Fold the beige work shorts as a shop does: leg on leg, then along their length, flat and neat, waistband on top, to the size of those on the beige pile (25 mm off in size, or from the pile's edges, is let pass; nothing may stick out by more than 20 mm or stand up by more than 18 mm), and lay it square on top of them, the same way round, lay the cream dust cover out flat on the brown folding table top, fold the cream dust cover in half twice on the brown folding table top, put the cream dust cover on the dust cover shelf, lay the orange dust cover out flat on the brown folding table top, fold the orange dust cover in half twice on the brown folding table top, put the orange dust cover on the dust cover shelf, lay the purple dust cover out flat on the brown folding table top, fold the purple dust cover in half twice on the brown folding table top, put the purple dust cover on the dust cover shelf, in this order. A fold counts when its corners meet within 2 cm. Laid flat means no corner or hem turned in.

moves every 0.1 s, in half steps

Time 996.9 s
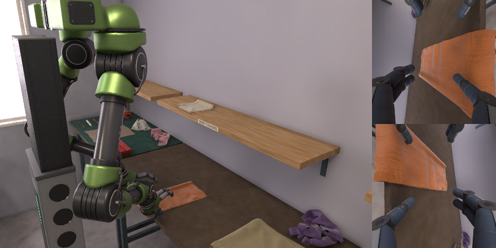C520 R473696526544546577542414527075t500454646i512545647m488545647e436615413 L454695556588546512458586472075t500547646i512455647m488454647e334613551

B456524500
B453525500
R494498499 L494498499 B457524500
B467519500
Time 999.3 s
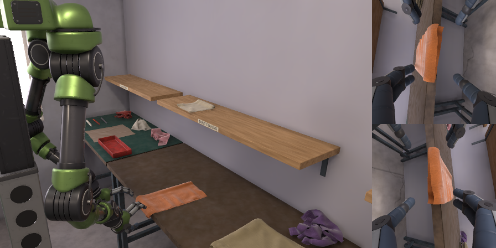C520 R445712525551532580530406519075t500454646i512545647m488545647e418620419 L427711551593533515470594481075t500547646i512455647m488454647e318619561

R498508501
hold
hold
hold
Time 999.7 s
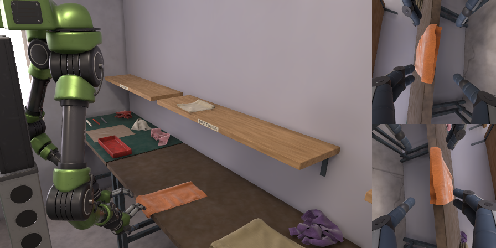C520 R444713525550532580529406519075t500454646i512545647m488545647e419621419 L427712550594532515471594481075t500547646i512455647m488454647e320619562

R510502507500500497500 L510500507502500499500
R521506515 L523500515
R530510520502500496500 L532502521502500496500
R534512523 L536502523502500496500
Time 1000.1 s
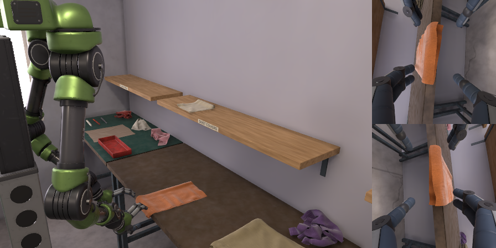C520 R447713526551531580528406519075t500454646i512545647m488545647e416621422 L430713552594531515472594482075t500547646i512455647m488454647e320620558

R535510524502500496500 L538502525502500496500
R535510524502502496500 L538502525
R535506524 L538500525
R534504523 L536500523502500499500
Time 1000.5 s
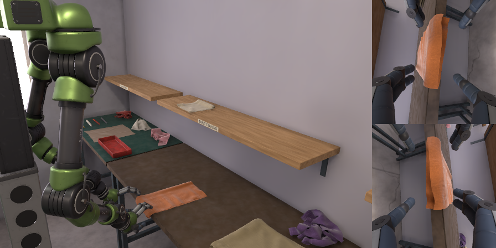C520 R452715530552529581526405517075t500454646i512545647m488545647e412623427 L436713556594529515474595483075t500547646i512455647m488454647e324622552

R534500523500500500500 L534498523
R532498521 L531498519
R523490515 L521496515
R513484508 L510492507
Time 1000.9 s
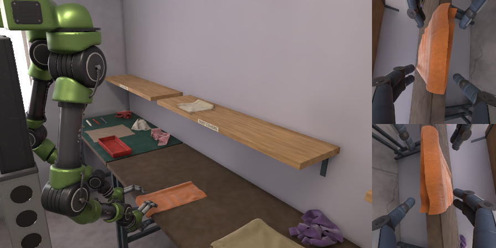C520 R457715534552529581526405517075t500454646i512545647m488545647e410625432 L441713559595528515474595483075t500547646i512455647m488454647e328624549

R504478502 L501490502
R500476500 L499488498
R496478498 L495488496
R494482495 L494488495
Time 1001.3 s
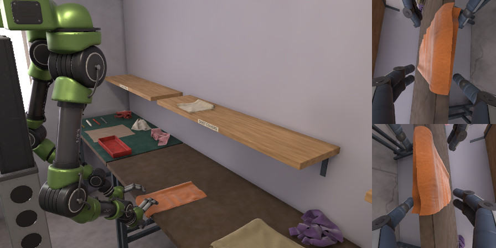C520 R458711534552529581526405517075t500454646i512545647m488545647e409624430 L441711559595528515474595483075t500547646i512455647m488454647e327623549

R493486493 L491488494
R491486494 L491486494
R492484496 L491484494
R492482496 L494482495
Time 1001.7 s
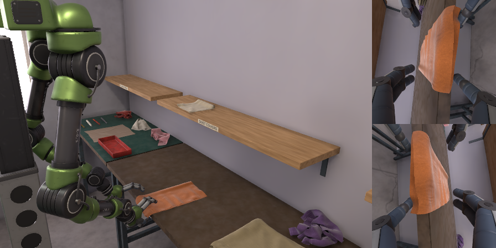C520 R456709533552529581526405517075t500454646i512545647m488545647e409623427 L440709558595529515474595483075t500547646i512455647m488454647e324622550

R495480496 L495478496
R496478498 L496478498
R498476497 L496476498
R497476500 L499476498
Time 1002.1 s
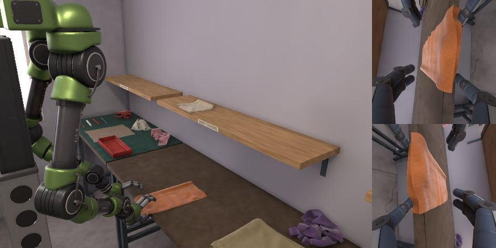C520 R456706533552529580526405517075t500454646i512545647m488545647e408622425 L439706558595529516474595483075t500547646i512455647m488454647e322621550

R499474498 L499474498
R497476500 L499476498
R499482498 L500482500
hold
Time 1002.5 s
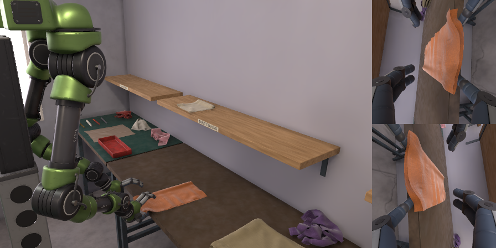C520 R455702532552529580526405517075t500454646i512545647m488545647e408621423 L439702557595529515474595483075t500547646i512455647m488454647e320620550

L500496500
hold
hold
R500504500t500504500i500496500m500496500 L499504498t500496500i500504500m500504500
R499510498t500512500i500488500m500488500 L497510500t500488500i500512500m500512500
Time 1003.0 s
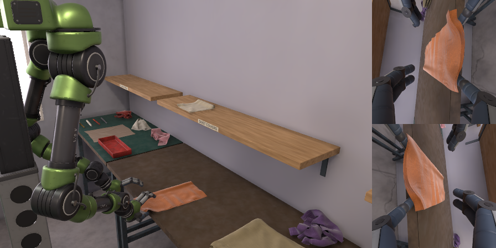C520 R455702532552529581526405517074t500454646i512545647m488545647e408621423 L439702557595529516474595483074t500546646i512455647m488455647e320620550

R497514500i500488500 L496514498t500488500
R496514498t500512500i500488500m500488500 L496514498t500488500i500512500m500512500
R496516498t500512500i500488500m500488500 L496514498t500488500i500512500m500512500
R498516497t500509500i500492500m500492500 L496514498t500489500i500512500m500512500
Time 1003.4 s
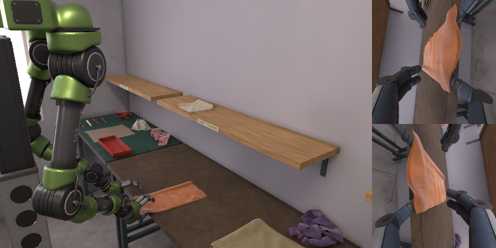C520 R455704532552529581526405517045t500469646i512530647m488530647e409621423 L438704557595528515474595483045t500531646i512469647m488469647e320621550

Rt500507498i500495499m500495499 L498510497t500496499i500503499m500503499
R499506498t500503500i500497500m500497500 L499506498t500488497i500509498m500509498
Rt500505499i500496499m500496499 Lt500497499i500503499m500502499
Rt500513496i500490497m500490497 Lt500490497i500509498m500509498
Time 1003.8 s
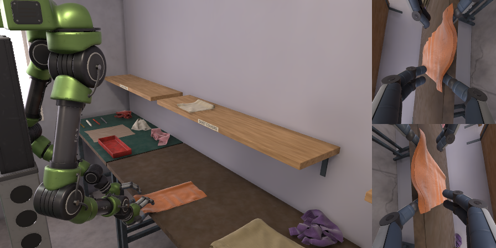C520 R455706532552529581526405517032t500476645i512524646m488524646e409622424 L438705557595528515474595483025t500520644i512479646m488478646e321621551

Rt500502500i500499500m500498500 Lt500503502i500499501m500500501
Rt500508498i500494499m500493499 Lt500496500i500503500m500503500
Rt500496503i500502502m500502502 Lt500503502i500499501m500498501
R500502500t500501502i500498501m500497501 L500502500t500497501i500503501m500503501
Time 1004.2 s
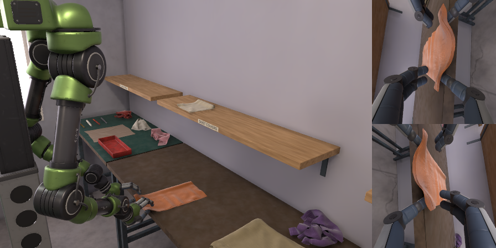C520 R455706532552529581526405517018t500484644i512519645m488518645e409622424 L438705557595529516474595483021t500519645i512481646m488480646e321621551

R500506500t500501502i500498501m500498501 L499506498t500497501i500503501m500503501
R500508500t500504500i500496500m500496500 L499508498t500496500i500504500m500504500
R500508500t500505500i500496500m500495500 L499510498t500495500i500505500m500505500
R500506500t500505500i500496500m500495500 Lt500495500i500505500m500505500
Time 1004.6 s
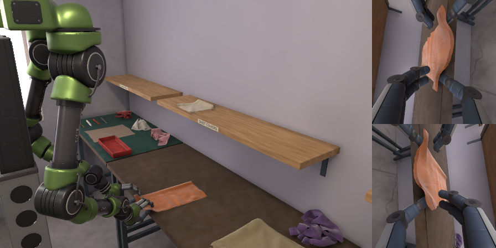C520 R455707532552529581526405517014t500485645i512516646m488516646e409622424 L438706557595528515474595483014t500515645i512484647m488484647e321621551

Rt500505500i500496500m500495500 Lt500495500i500505500m500505500
Rt500505500i500496500m500495500 Lt500495500i500505500m500505500
Rt500505500i500496500m500495500 Lt500495500i500505500m500505500
Rt500505500i500496500m500495500 Lt500495500i500505500m500505500
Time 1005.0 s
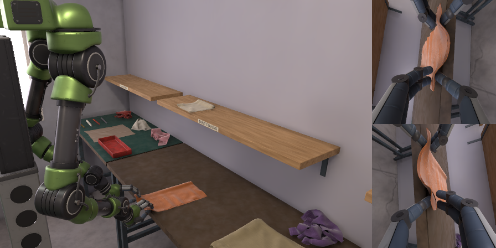C520 R455707532552529581526405517003t500491646i512512646m488510647e409622425 L438707557595528515474595483002t500509646i512490647m488489647e322621551

Rt500505500i500496500m500495500 Lt500495500i500505500m500505500
Rt500505500i500495500m500495500 Lt500494500i500506500m500506500
Rt500505500i500495500m500494500 Lt500497499i500507499m500507499
Rt500503499i500494500m500493499 Lt500498499i500508499m500508499
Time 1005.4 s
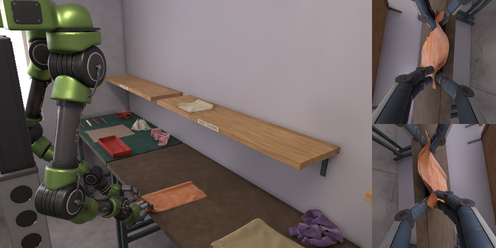C520 R455707532552529581526405517000t500494647i512509647m488507648e409622425 L438707557595528515474595483000t500508647i512492648m488491648e322621551

Ri500493499 Lt500493497i500506497m500505497
Rt500503498i500492499m500495498 Lt500483492i500511494m500511494
Rt500507497i500496498m500494498 Lt500475487i500518491m500517491
Rt500516492i500490494m500488494 Lt500472483i500522488m500521489
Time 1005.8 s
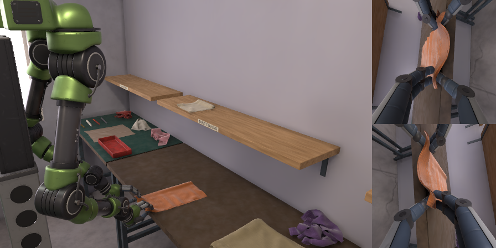C520 R455707532552529581526405517000t500492647i512506648m488506648e409622425 L438707557595528515474595483000t500508647i512493648m488492648e322621551

Rt500525487i500484491m500481491 Lt500472484
Rt500528483i500480489m500478488
Rt500527484i500481490 Li500522489
R498498497 L497496500
R495490494 L492490496
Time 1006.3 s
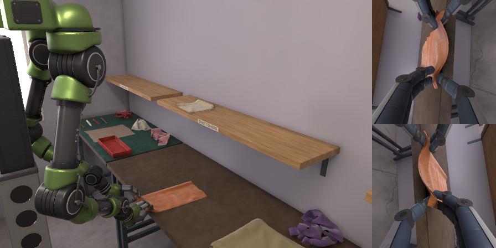C520 R455707532552529581526405517000t500494646i512506647m488505648e409622425 L438707557595529516474595483000t500508647i512493648m488492647e322621551

R492482489 L489482491
R489478485 L486478488
R487476482 L481474484498500501500
R480474480498500504500 L476472480498500504500
